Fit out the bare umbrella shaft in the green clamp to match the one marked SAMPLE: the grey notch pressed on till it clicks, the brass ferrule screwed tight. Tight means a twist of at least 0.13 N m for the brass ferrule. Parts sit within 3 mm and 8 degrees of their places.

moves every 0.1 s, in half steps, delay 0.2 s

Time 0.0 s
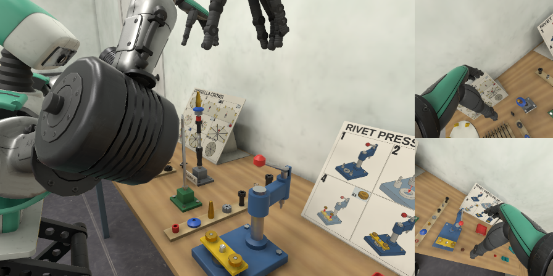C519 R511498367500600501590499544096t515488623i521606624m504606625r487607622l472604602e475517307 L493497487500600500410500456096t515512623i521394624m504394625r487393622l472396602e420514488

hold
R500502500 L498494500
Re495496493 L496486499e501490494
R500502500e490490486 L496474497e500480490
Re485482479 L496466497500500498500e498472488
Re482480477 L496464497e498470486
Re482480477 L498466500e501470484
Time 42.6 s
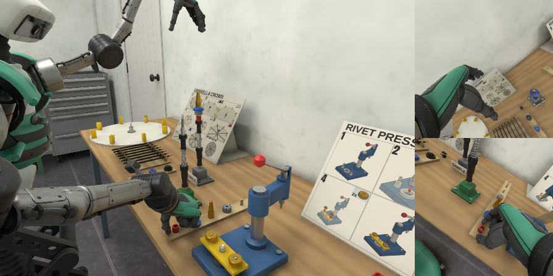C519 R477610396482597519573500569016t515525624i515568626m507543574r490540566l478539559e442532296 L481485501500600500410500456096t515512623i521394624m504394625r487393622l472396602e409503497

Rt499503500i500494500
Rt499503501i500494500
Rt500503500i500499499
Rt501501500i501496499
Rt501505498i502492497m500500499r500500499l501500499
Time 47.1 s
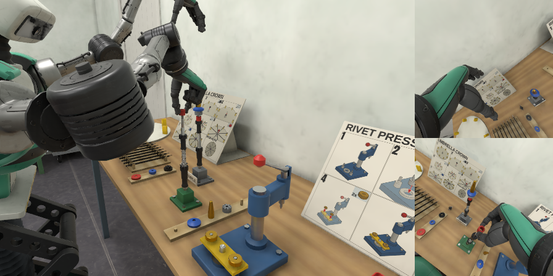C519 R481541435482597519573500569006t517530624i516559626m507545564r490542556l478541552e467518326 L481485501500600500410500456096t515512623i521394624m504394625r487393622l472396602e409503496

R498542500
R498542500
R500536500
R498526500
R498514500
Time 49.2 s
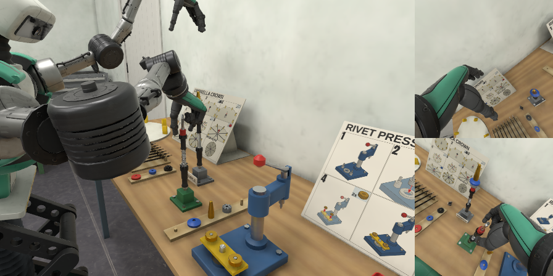C519 R481555435482597519573500569025t515519624i515574625m507545568r490540562l479539556e467523325 L481485501500600500410500456096t515512623i521394624m504394625r487393622l472396602e409503496

Rm500500502r500500502l500500502
R507498493r500500502
R519498481
R531512471
R542536468498500498500
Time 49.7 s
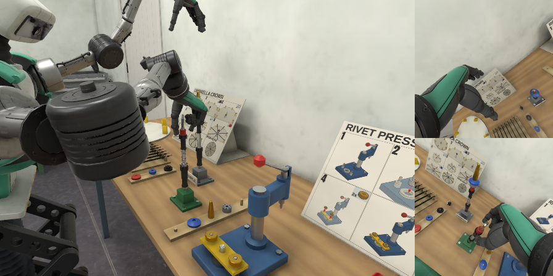C519 R482555434482597519573500569024t515520624i515574626m506544574r490540566l479539559e466523324 L481485502500600500410500456096t515512623i521394624m504394625r487393622l472396602e409503496

R552560470
R557578471496500497500
R560586469497500495500
R560588469497500495500e493518491
R560586469497502495500
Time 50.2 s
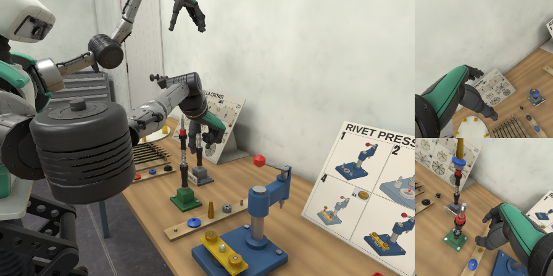C519 R495569426484597517573501569024t515520624i515574626m506544574r490540566l479539559e464527319 L481485501500600500410500456096t515512623i521394624m504394625r487393622l472396602e409503496

R559584471497502495500
R553584474497500495500
R546576479497500495500
R531564487
R513552494
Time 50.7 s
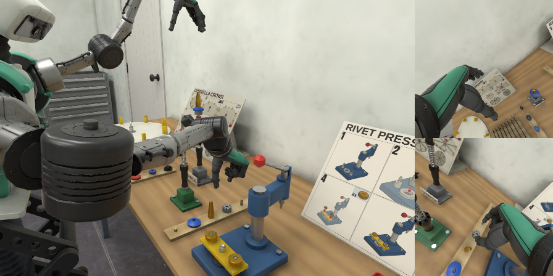C519 R511592419487598513573500569024t515520624i515574626m506544574r490540566l479539559e463533319 L481485501500600500410500456096t515512623i521394624m504394625r487393622l472396602e409503497

R502536498
hold
hold
hold
hold
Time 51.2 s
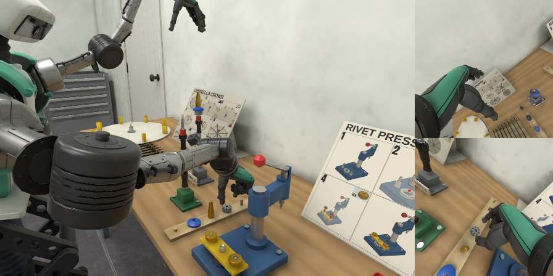C519 R514601418488598513573500568024t515520624i515574626m506544574r490540566l479539559e464537321 L481485501500600500410500456096t515512623i521394624m504394625r487393622l472396602e409503496

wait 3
R498514502
R495528503
R495536505
R495532505
R495526503
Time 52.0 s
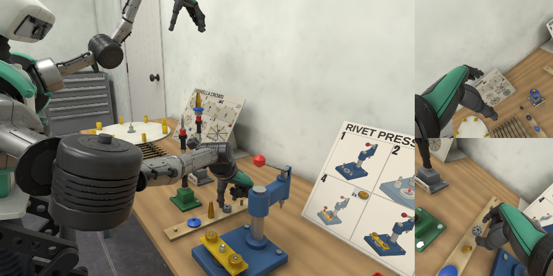C519 R513604418488598513573500568024t515520624i515574626m506544574r490540566l479539559e464538322 L481485501500600500410500456096t515512623i521394624m504394625r487393622l472396602e409503496

R498516502
R500506502
hold
hold
hold
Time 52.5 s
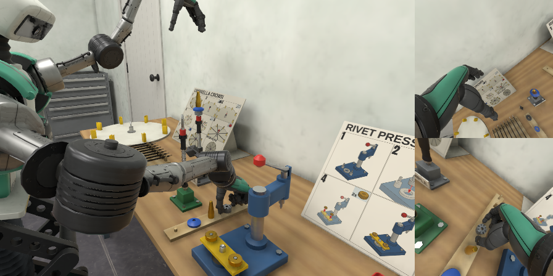C519 R513610419488598513573500568024t515520624i515574626m506544574r490540566l479539559e464540323 L481485501500600500410500456096t515512623i521394624m504394625r487393622l472396602e409503496

Rt500505500i500494500
hold
Ri500494500
Rt500504500i500494500
Rt500504500i500494500
Rt500504500i501494500
Rt500502500i500496499
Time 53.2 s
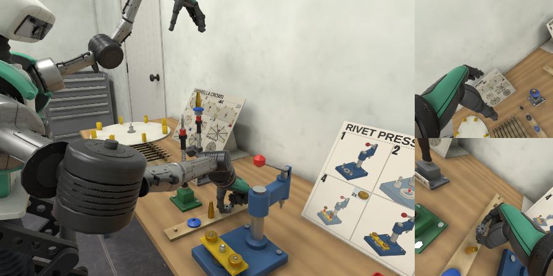C519 R513610419488598513573500568015t515525624i515567626m506544574r490540566l479539559e464540323 L481485501500600500410500456096t515512623i521394624m504394625r487393622l472396602e409503496

Rt500507498i501492497m500500498r500500498l500501498
Rt501508498i501492497m500500497r500500497l501500497
Rt500510498i501491498m500500497r500500497l501501497
Rm500500497r500500497l501501498
Rm500500497r500500497l500500498
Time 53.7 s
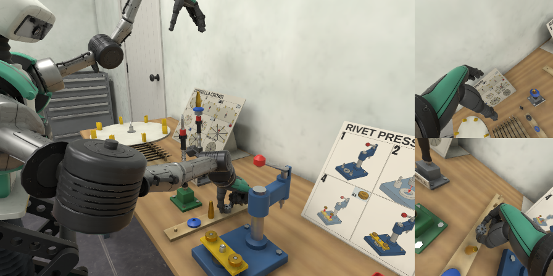C519 R513610419488598513573500568013t515526624i515564625m506544572r490540564l479539557e464540323 L481485501500600500410500456096t515512623i521394624m504394625r487393622l472396602e409503496

Rt501509498m500500497r500500497l500500498
R500490500
R500476500m500500497r500501497l500501498
R496452501
R491428505m500500497l500501498e500470490
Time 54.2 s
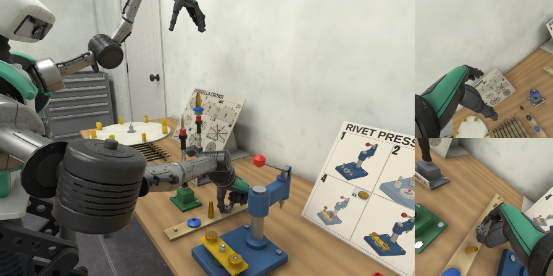C519 R512609419488598513573500568013t515527625i515565626m506544568r490540560l479540554e464540323 L481485501500600500410500456096t515512623i521394624m504394625r487393622l472396602e409503496

R482410509m500500497r499501499
R473400514
R469396517
R469396517
R467396519
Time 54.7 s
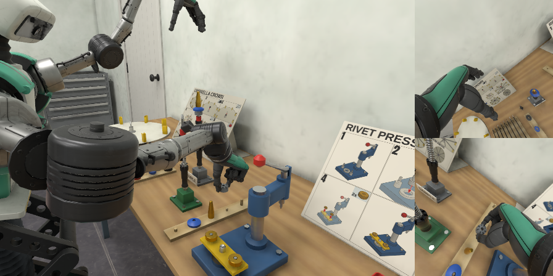C519 R509591421488598513573499568013t515527625i515565626m506544564r490542557l478541552e464533320 L481485501500600500410500456096t515512623i521394624m504394625r487393622l472396602e409503496

R467396519
R467396519
R467396519e508460515
R467396519498500500500
R467394519
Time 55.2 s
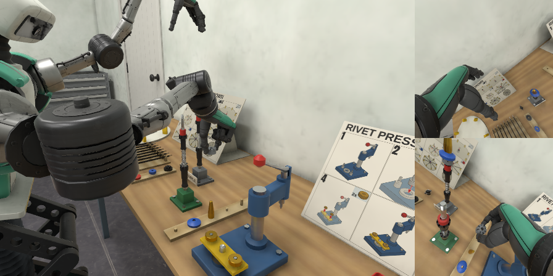C519 R500563425488598513573499568013t515527625i515565626m506544563r490542557l478541552e465526321 L481485501500600500410500456096t515512623i521394624m504394625r487393622l472396602e409503496

R462408520
R456430523
R449458526
R447480528
R456498523
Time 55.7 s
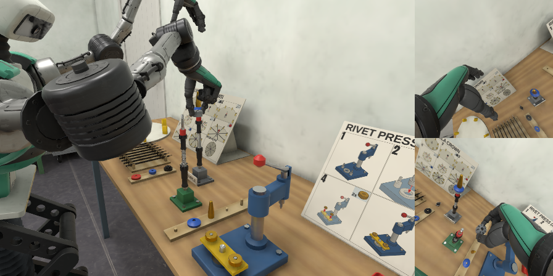C519 R490539430489599513573500568013t515527625i515565626m506544563r490542557l478541552e467517326 L481485501500600500410500456096t515512623i521394624m504394625r487393622l472396602e409503497

R473512514
R489514506
R496508501
hold
hold
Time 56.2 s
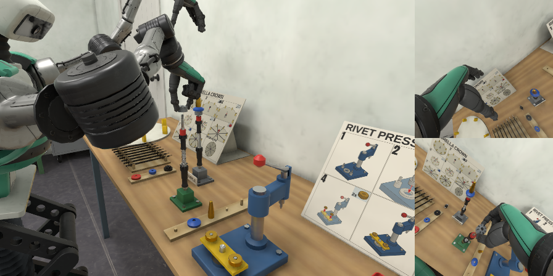C519 R481538435488599513573500568013t515527625i515565626m506544563r490542557l478541552e468515330 L481485502500600500410500456096t515512623i521394624m504394625r487393622l472396602e409503497

hold
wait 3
R500502500
R500506498
R498508498
R498508498
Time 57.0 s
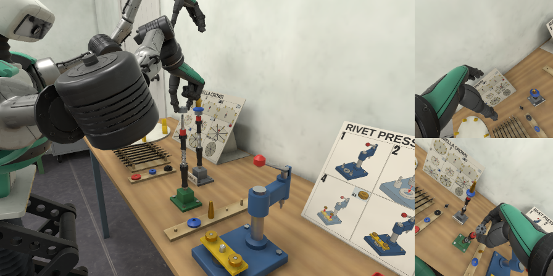C519 R481539435488598513573500568013t515527625i515565626m506544563r490542557l478541552e468515330 L481485501500600500410500456096t515512623i521394624m504394625r487393622l472396602e409503497

R498508500
R500508500
R500508500
R500508500
R500508500
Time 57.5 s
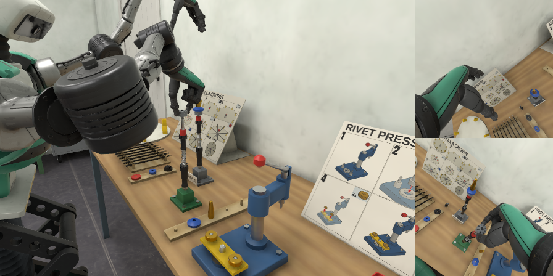C519 R481541435488598513573500568013t515527625i515565626m506544563r490542557l478541552e468516329 L481485501500600500410500456096t515512623i521394624m504394625r487393622l472396602e409503497

R500510500
R498512500
R498512500
R500510500
R500510500
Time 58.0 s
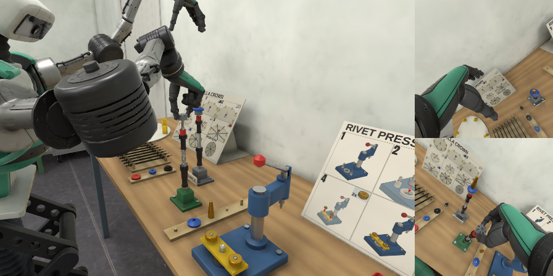C519 R481544435488599513573500568013t515527625i515565626m506544563r490542557l478541552e468517329 L481485501500600500410500456096t515512623i521394624m504394625r487393622l472396602e409503497

R500510500
R500510500
R498510500
R498512500
R500512500
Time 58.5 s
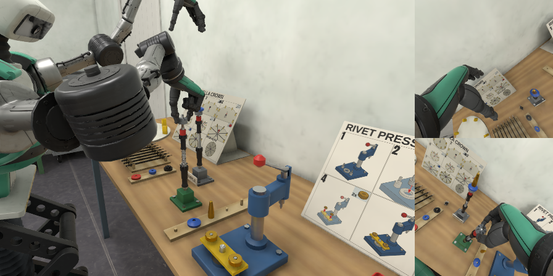C519 R481547435488598513573500568013t515527625i515565626m506544563r490542557l478541552e468518328 L481485501500600500410500456096t515512623i521394624m504394625r487393622l472396602e409503497

R500510500
R500506500
hold
hold
Rt499507498i501493498
